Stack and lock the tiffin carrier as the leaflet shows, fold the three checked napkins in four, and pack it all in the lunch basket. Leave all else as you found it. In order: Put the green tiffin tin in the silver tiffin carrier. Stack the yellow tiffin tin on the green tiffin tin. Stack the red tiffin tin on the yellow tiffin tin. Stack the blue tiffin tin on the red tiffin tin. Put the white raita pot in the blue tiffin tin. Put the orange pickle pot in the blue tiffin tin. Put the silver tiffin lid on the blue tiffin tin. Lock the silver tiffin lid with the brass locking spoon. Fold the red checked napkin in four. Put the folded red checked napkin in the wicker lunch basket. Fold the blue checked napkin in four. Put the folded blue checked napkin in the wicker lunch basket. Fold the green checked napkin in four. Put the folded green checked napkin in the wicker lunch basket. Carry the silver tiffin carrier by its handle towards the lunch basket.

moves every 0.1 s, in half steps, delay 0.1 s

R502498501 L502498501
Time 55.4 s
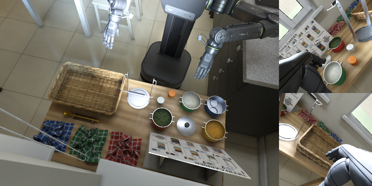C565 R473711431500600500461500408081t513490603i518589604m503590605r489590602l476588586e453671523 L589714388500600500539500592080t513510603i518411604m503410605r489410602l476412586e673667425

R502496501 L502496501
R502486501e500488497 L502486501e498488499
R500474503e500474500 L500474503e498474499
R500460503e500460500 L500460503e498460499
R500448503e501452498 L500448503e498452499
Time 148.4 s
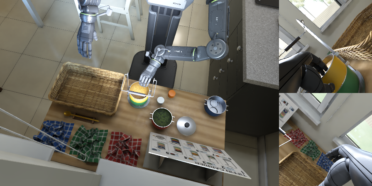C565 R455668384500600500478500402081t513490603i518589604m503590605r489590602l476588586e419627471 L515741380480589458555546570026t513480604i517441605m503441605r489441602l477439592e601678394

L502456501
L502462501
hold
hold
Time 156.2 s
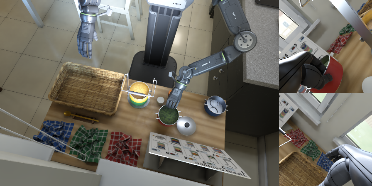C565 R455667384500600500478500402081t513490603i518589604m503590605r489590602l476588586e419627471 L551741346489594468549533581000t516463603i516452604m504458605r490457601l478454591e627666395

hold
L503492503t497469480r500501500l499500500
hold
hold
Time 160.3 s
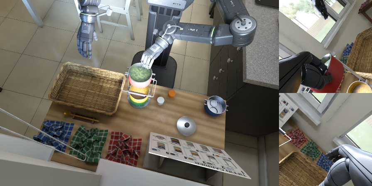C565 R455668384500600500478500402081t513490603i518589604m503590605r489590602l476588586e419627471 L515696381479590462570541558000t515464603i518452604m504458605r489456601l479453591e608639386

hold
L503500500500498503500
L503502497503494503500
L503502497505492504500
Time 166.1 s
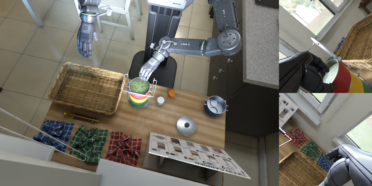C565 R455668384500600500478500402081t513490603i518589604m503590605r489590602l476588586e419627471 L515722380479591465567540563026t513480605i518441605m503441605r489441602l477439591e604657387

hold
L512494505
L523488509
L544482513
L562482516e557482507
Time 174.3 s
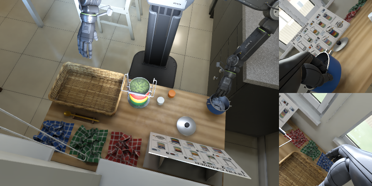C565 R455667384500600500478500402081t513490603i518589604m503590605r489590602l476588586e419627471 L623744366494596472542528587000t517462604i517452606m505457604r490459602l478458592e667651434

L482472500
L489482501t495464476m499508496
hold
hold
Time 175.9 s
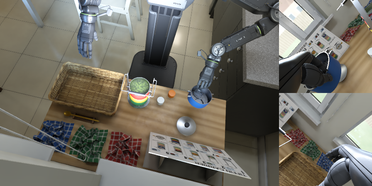C565 R455667384500600500478500402081t513490603i518589604m503590605r489590602l476588586e419627471 L587719367495596473543527586000t516462604i517452606m502457604r490459602l478458592e663649424

L426406503505510494500
L431402504505510494500i498528484m502508495r501506497l499501499e468460452
L431400504505510494500
L430400506505510494500
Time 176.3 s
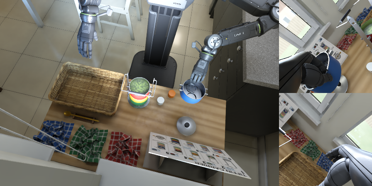C565 R455667384500600500478500402081t513490603i518589604m503590605r489590602l476588586e419627471 L574703367497597476548522585000t516462604i517452606m504457604r490459602l477459591e658645416

L430404506506510492500m500507496
L423414511506510492500
L415426514505510494500e430446441
L408442519e415452439
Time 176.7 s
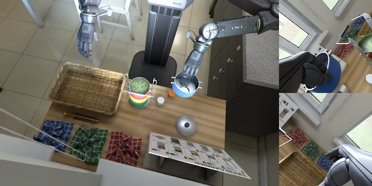C565 R455667384500600500478500402081t513490603i518589604m503590605r489590602l476588586e419627471 L561688368500598480554516582000t516463604i517452606m505457604r489460602l477459591e650636407

L408458522m499506497l501500500e410462442
L407474526e407474445
L406486528e399480449
L406494528e393470457
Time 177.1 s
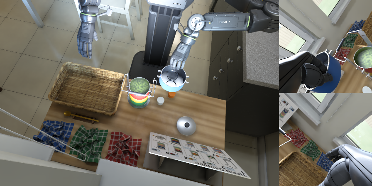C565 R455668384500600500478500402081t513490603i518589604m503590605r489590602l476588586e419627471 L545681372501598482556515582000t516463604i517452606m504457604r489459602l478458591e635629397

L406496531e388450468
L406498531e383438480
L407498529e380438490
L407498529e382448497
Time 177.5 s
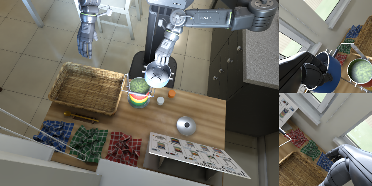C565 R455668384500600500478500402081t513490603i518589604m503590605r489590602l476588586e419627471 L528681376501598482556515582000t516462604i517452606m504457604r489459602l478459591e616621390

L412500530e388454505
L430510524e410476505
L453520515e436498501
L477524509e466512497
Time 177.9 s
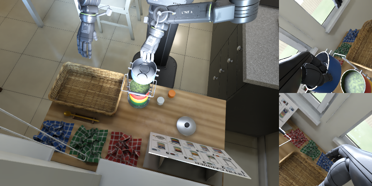C565 R454668384500600500478500402081t513490603i518589604m503590605r489590602l476588586e419627471 L513682381501598481556515582000t516462604i517452606m504457604r489459602l478459591e596613390

L493522505
hold
hold
L502500501
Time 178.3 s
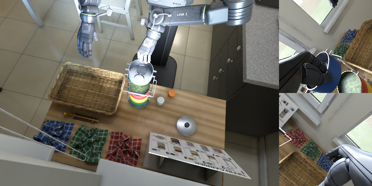C565 R455668384500600500478500402081t513490603i518589604m503590605r489590602l476588586e419627471 L511685381501598481556515582000t516462604i517452606m504457604r489459602l478459591e591615390

hold
hold
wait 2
L506498502
hold
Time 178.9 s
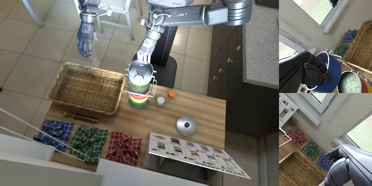C565 R455668384500600500478500402081t513490603i518589604m503590605r489590602l476588586e419627471 L511686381501598481556515581000t516462604i517452606m504457604r489459602l478459591e591615390

L506498502
L504498501500500500500r502507496
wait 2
L503504503r501505497
L503512503500498500500
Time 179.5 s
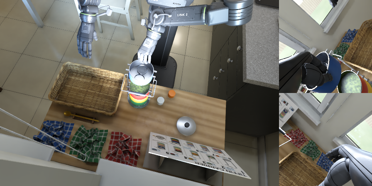C565 R455668384500600500478500402081t513490603i518589604m503590605r489590602l476588586e419627471 L511686381501598482556515581000t516462604i517452606m504457604r491459602l478459591e592615390

L502522501
L502530501498496499500
L500534503498496499500
L500534503498496499500
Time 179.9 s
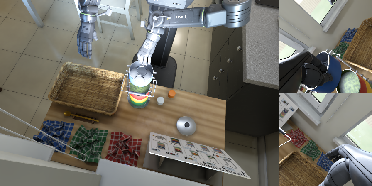C565 R455668384500600500478500402081t513490603i518589604m503590605r489590602l476588586e419627471 L511690381502598482555515582000t516462604i517452606m504457604r491458602l478459591e590618389

L500534503
L502530501e484518497
L503528503500498500500e487514497
L503526503
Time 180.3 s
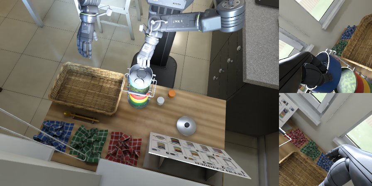C565 R455668384500600500478500402081t513490603i518589604m503590605r489590602l476588586e419627471 L511695381502598482554514583000t516462604i517452606m504457604r491458602l478459591e588621388

L503526503
L503526503
L502526501
L503526503
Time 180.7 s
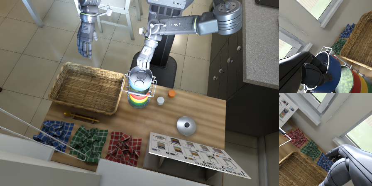C565 R455668384500600500478500402081t513490603i518589604m503590605r489590602l476588586e419627471 L511700381503598482553514584000t516462604i517452606m504457604r491458602l478459591e586624387

L503526503
L503524503
L502520501
L502516501
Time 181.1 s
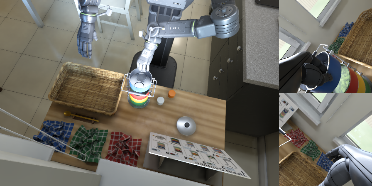C565 R455668384500600500478500402081t513490603i518589604m503590605r489590602l476588586e419627471 L511705381503598482553514584000t516462604i517452606m504457604r491458602l478459591e585628387

hold
hold
hold
hold
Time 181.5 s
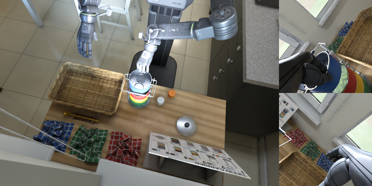C565 R455668384500600500478500402081t513490603i518589604m503590605r489590602l476588586e419627471 L511707381503598482553514584000t516462604i517452606m504457604r491458602l478459591e585630386

L503506503
L503514503e494504500
L503526503
L502532501
L502528501
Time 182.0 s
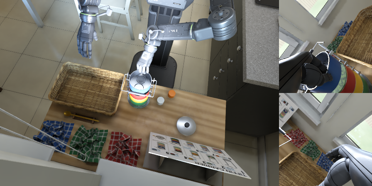C565 R455668384500600500478500402081t513490603i518589604m503590605r489590602l476588586e419627471 L511711381503598482553514583000t516462604i517452606m504457604r491458602l478459591e584632386

L502522501
L503516503
L503514503
L502510501
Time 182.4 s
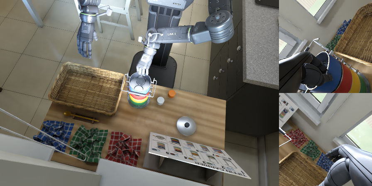C565 R455668384500600500478500402081t513490603i518589604m503590605r489590602l476588586e419627471 L511715381503598482553514584000t516462604i517452606m504457604r491458602l478459591e583634386

L502508501
hold
Lr500505497l497499501
hold
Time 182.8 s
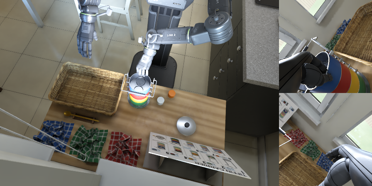C565 R455667384500600500478500402081t513490603i518589604m503590605r489590602l476588586e419627471 L511716381503598481553514583000t516462604i517452606m504457604r491458602l478459591e583636386

hold
L503504503t496480490i499515494m500503498r500503499l499500500
Lt501500500i500501500m500501500r501500500l501500500
Lt500501500i500499500m500499500r500499500l501499500
Lt500502500i501499500m500498500r500498500l500498500
Lt499502500i500498500m500498500r500498500l500497500
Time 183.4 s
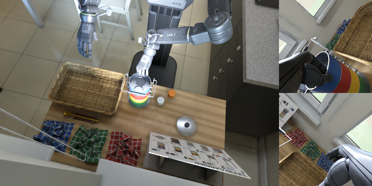C565 R455668384500600500478500402081t513490603i518589604m503590605r489590602l476588586e419627471 L511716381503598481553515583000t517464605i517450607m504456605r491457602l477459591e583636386

Lt499502500i500498500m500497500r501497500l500497500
Lt498511499i500493498m500491500r500492500l500485501
Lt497514499i501489498m500486500r500491500l501481501
Lt497512500i501492499m500490501r499492500l501486500
